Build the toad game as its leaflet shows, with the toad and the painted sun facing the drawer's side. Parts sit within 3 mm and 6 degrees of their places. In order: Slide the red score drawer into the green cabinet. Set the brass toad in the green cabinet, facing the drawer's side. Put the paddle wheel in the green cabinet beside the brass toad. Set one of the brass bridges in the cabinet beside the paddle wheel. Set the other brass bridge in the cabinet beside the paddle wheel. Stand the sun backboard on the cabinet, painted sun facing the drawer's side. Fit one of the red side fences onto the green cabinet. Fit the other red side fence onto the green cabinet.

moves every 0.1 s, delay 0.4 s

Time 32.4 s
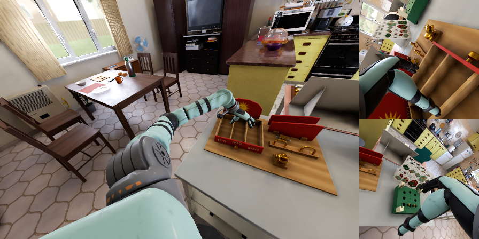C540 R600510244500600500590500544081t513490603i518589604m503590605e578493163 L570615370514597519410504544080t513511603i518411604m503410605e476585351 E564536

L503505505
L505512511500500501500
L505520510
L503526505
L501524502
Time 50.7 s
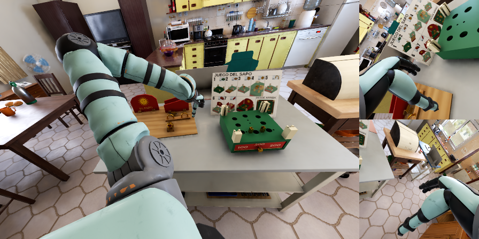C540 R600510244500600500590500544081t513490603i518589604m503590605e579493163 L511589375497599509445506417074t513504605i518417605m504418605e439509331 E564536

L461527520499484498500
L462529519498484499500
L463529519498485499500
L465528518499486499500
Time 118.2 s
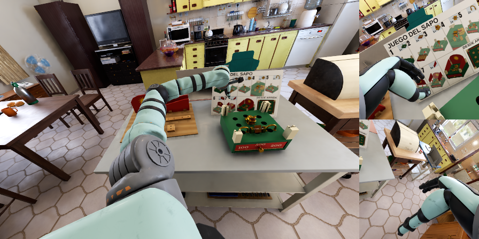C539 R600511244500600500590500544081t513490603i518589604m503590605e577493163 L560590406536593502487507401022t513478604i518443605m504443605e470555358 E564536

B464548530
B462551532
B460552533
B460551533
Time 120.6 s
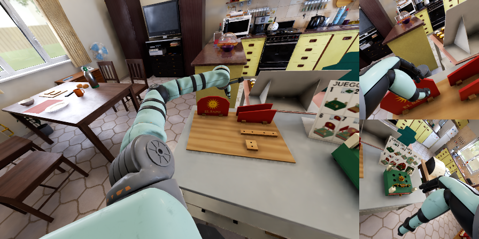C540 R600510244500600500590500544081t513490603i518589604m503590605e578493163 L561590406536593502487507401022t513478604i518443605m504443605e470555357 E564536

L472502530497504494500
L476504526497504494500
L482504519498503495500
L487503512499502497500
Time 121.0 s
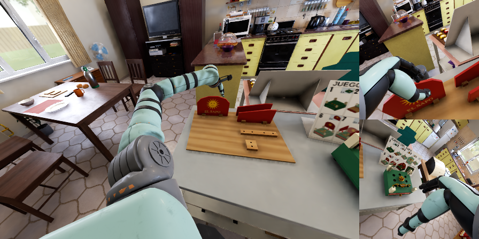C540 R600510244500600500590500544081t513490603i518589604m503590605e578493163 L551591417543590494482502402026t512480604i518441605m504441605e464553356 E564536

L493501505
hold
hold
hold
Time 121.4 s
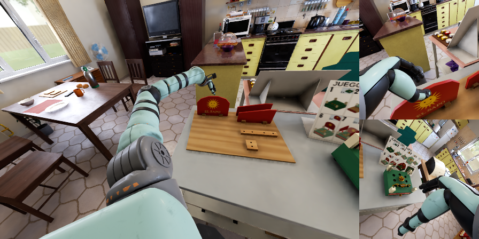C540 R600510244500600500590500544081t513490603i518589604m503590605e578493163 L543593426549586489477500403026t512480604i518441605m504441605e462555356 E564536

L499507498
L499517499
L500519499
L501517498
L502513497
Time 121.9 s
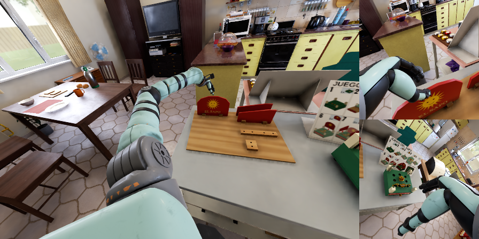C540 R600510244500600500590500544081t513490603i518589604m503590605e578493163 L542595426549586489477500403026t512480604i518441605m504441605e462556356 E564536

L503509497
L502504498
hold
hold
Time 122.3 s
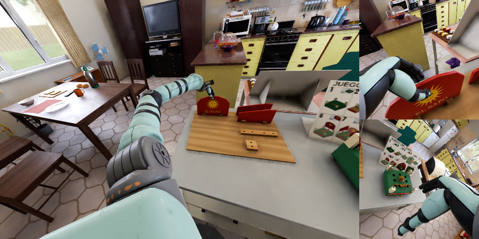C540 R600510244500600500590500544081t513490603i518589604m503590605e578493163 L543603426549586489477500403026t512480604i518441605m504441605e463560356 E564536

hold
hold
hold
L499497499
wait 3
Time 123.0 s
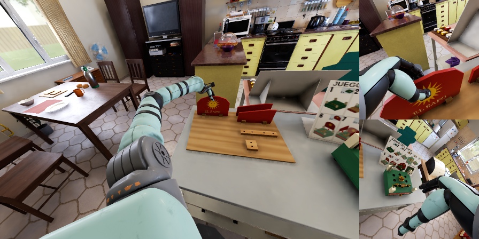C540 R600510244500600500590500544081t513490603i518589604m503590605e578493163 L544605426549586489477500403026t512480604i518441605m504441605e464561356 E564536

Lt500496500i500504500m500504500
hold
Lt500496500i500504500m500504500
Lt500496500i500504500m500504500
Li500504500m500504500
Lt500497500i500504500m500504500
Lt500497500i500505500m500504500
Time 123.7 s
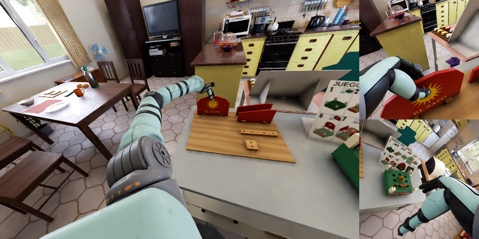C540 R600510244500600500590500544081t513490603i518589604m503590605e578493163 L544605426549586489477500403020t513477604i518445605m504444605e464561356 E564536

Lt500497500i500505500m500504500
Lt500497500i500505500m500504500
Lt500496500i500505500m500504500
Lt500500501i500503500m500504500
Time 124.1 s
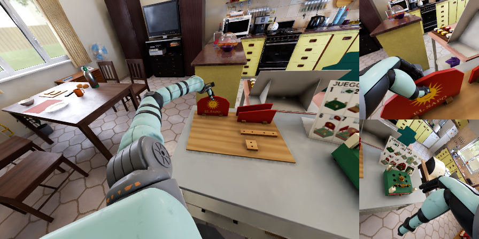C540 R600510244500600500590500544081t513490603i518589604m503590605e578493163 L544605426549586489477500403012t513473604i518449605m504449605e464561356 E564536

Lt500501500i500500499m500505500
Lt501494498i500504498m500501499
Lt501486495i499507497m500501498
Lt502481493i499511496m500502498
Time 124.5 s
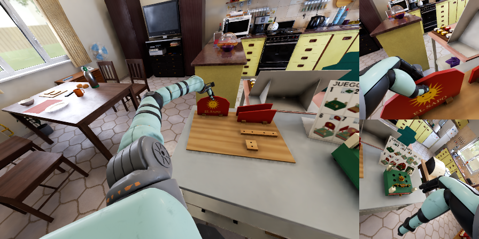C540 R600510244500600500590500544081t513490603i518589604m503590605e578493163 L544605426549586489477500403006t513471605i518453606m504453605e464561356 E564536

Lm500504498
Lt501485495
hold
L499493498
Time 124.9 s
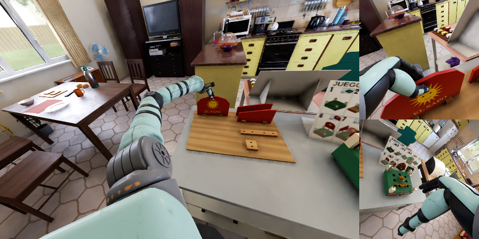C540 R600510244500600500590500544081t513490603i518589604m503590605e578493163 L544605426549586489477500403004t513471604i518454605m504454605e464561356 E564536

L499483498
L500474498500499500500
L500470497
L502469492500498501500
L505468484500495501500
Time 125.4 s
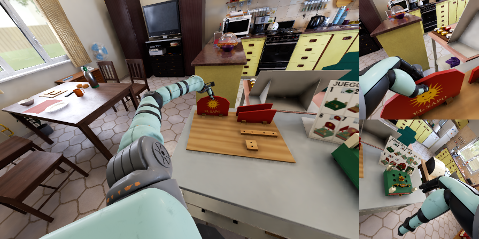C540 R600510244500600500590500544081t513490603i518589604m503590605e578493163 L543603426549587489477500403003t513470604i518455605m504454605e463561356 E564536

L509465475500492501500
L512462469500491502500
L513459466500490502500
L513459466500489502500t503485494
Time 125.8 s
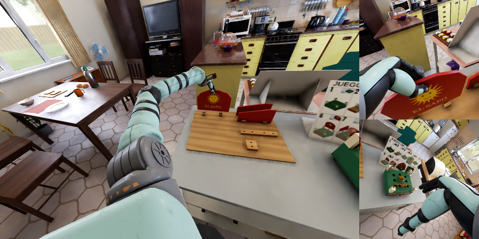C540 R600510243500600500590500544081t513490603i518589604m503590605e578493162 L545590423549587491482500402003t512470604i518455605m504453605e462553356 E564536

L513461467500489502500
L513463469500490502500
L510470474500492501500
L507478481499495501500
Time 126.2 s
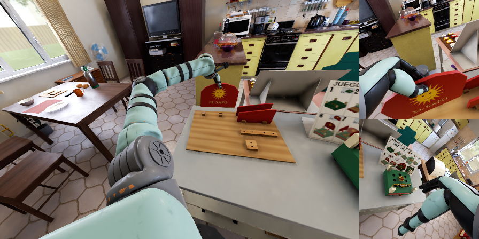C540 R600510244500600500590500544081t513490603i518589604m503590605e578493163 L550576412547588498495500400003t512470604i518455605m504453605e461546355 E564536

L504486489499497501500
L502493494
L500497497
hold
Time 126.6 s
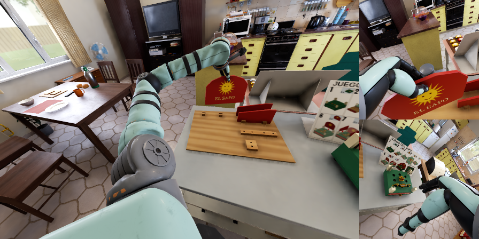C540 R600510244500600500590500544081t513490603i518589604m503590605e578493163 L554562401545589505509500400003t512470604i518455605m504453605e465542356 E564536

hold
B503498495
B512491482
B524483465
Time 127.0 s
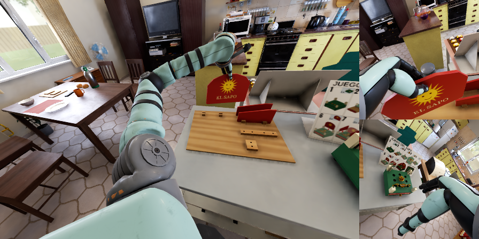C540 R600510244500600500590500544081t513490603i518589604m503590605e578493163 L555560399545589505511500401003t512470604i518455605m504453605e468542356 E564536

B533475450
B538471442
B539470441
B534474448
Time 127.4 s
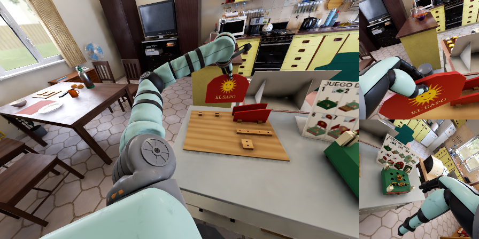C540 R601509243501600500590499545081t513490603i518589604m503590605e581493163 L556560399546589504511499401003t512470604i518455605m504453605e468542355 E564536

B525481462
B513490480
B508497488
B516498480
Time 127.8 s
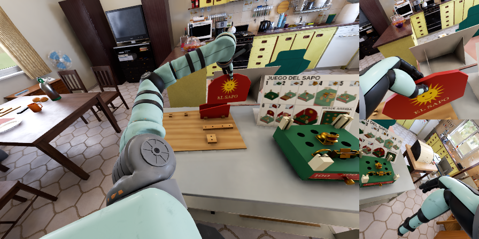C540 R600511243499600500590501544081t513490603i518589604m503590605e575493164 L555561398544590504511500401003t512470604i518455605m504453605e461542356 E564536

B530496466
B541495453
B547493445
B548492445
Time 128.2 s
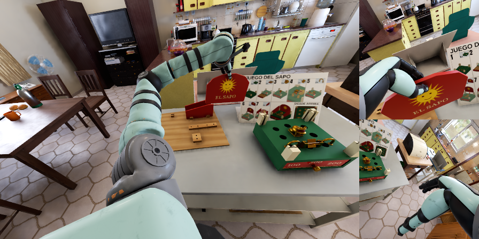C539 R599509243501600500590499544081t513490603i518589604m503590605e578493164 L555559399545589505511500401003t512470604i518455605m504453605e466542357 E564536

B543494451
L489492495501500499500 B533496461
B519497477
hold
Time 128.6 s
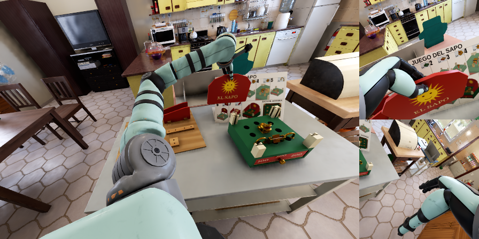C540 R601511243500600499590500544081t513490603i518589604m503590605e576493163 L556561398544590504511499401003t512470604i518455605m504453605e463543354 E564536

L495497498
Lt503485495i499511495
hold
hold
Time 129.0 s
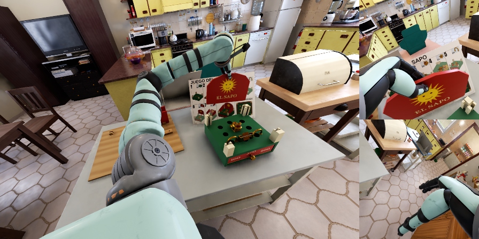C540 R598510243500600500590500545081t513490603i518589604m503590605e575493162 L554560398544589505511500401003t512470604i518455605m504453605e464541355 E564536

hold
hold
hold
hold
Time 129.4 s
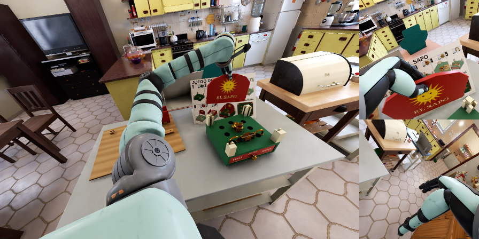C540 R600510244501600500590500545081t513490603i518589604m503590605e579493163 L556560399545589505511500401003t512470604i518455605m504453605e469542356 E564536

hold
L504499490500496501500
L507499480500493501500
L509498474500492501500
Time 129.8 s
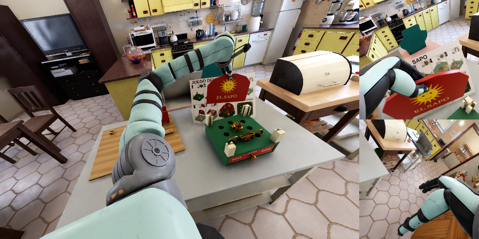C540 R600510244500600500590500544081t513490603i518589604m503590605e578493163 L555560399545589505511500401003t512470604i518455605m504453605e468542356 E564536

L508498473500492501500
L505502482500494501500
L501506492
L499505498
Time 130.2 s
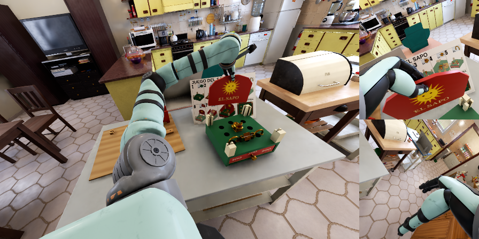C540 R600510244500600500590500544081t513490603i518589604m503590605e578493163 L557561393544590508518500402003t512470604i518456605m504453605e470542356 E564536

L499500499500500500500
hold
hold
hold
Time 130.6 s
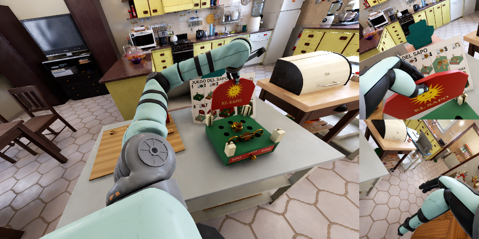C540 R600510244500600500590500544081t513490603i518589604m503590605e578493163 L559563388542590511525500403003t513470604i518456605m504453605e474543357 E564536

hold
hold
L500498499t504485494i498511495
hold
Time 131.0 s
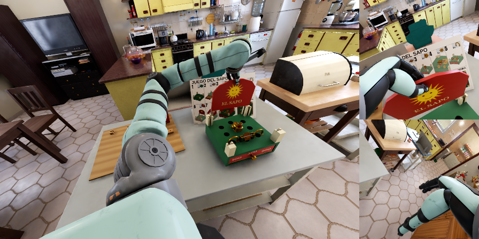C540 R600510244500600500590500544081t513490603i518589604m503590605e578493163 L559563388542590511525500403003t513470604i518456605m504453605e474543357 E564536

hold
hold
L498500497500496502500
L497503497500493503500
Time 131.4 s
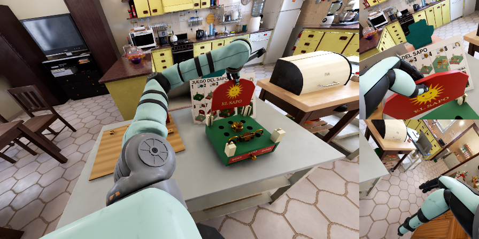C540 R600510244500600500590500544081t513490603i518589604m503590605e578493163 L560563388542590511525500403003t513470604i517455605m504454605e474544357 E564536

L498506498
L498507499500498501500
L498508499
L499508498
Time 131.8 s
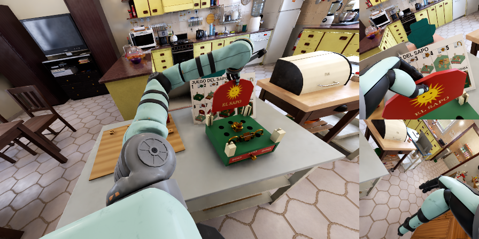C540 R600510244500600500590500544081t513490603i518589604m503590605e578493163 L559564388540591512528500404003t513470604i517455605m504454605e475544357 E564536

L500506498
L501503499
L501502499500500499500
L499502498500500498500
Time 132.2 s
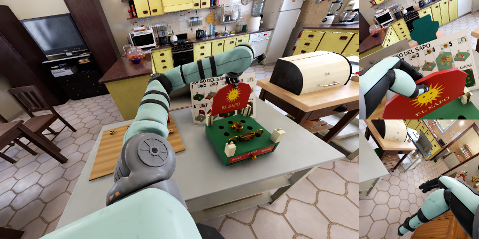C540 R600510244500600500590500544081t513490603i518589604m503590605e578493163 L559569388538591513531501405003t513470604i517455605m504454605e476545357 E564536

L497502497501500498500
L496503497501500498500
L495503498501500497500
L495505498500500497500t502485495
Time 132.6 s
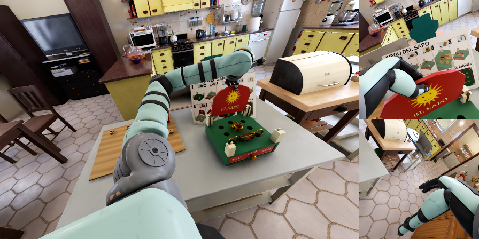C540 R600510244500600500590500544081t513490603i518589604m503590605e578493163 L559571388539591513531500405003t513470604i517455605m504454605e476546357 E564536

L495506497500500497500
L495508497501500497500
L496511498
L497516498
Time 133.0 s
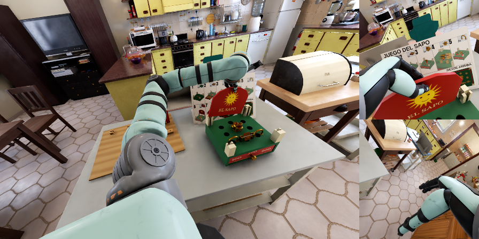C540 R600510244500600500590500544081t513490603i518589604m503590605e578493163 L558573388543589514531500405003t513471604i517455605m504454604e473546357 E564536

L497516499t498485494
L498514500
L499510500
Lt497485495
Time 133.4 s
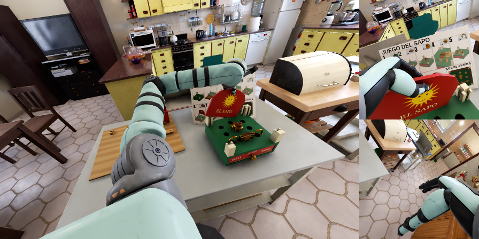C540 R600510244500600500590500544081t513490603i518589604m503590605e578493163 L557577387546588515531500405003t516471604i517455605m504454604e469546357 E564536

hold
hold
L500493499
L500484499
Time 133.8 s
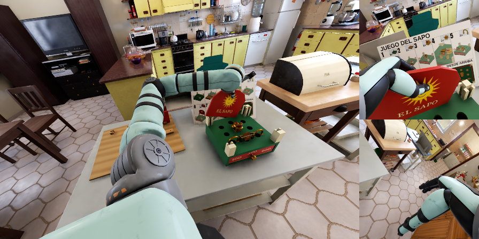C540 R600510244500600500590500544081t513490603i518589604m503590605e578493163 L557582388546588515531500405003t516470604i517455605m504454604e469548357 E564536

L500477500
L499473499
L499472498
L499474497501500499500
L500484498502502494500
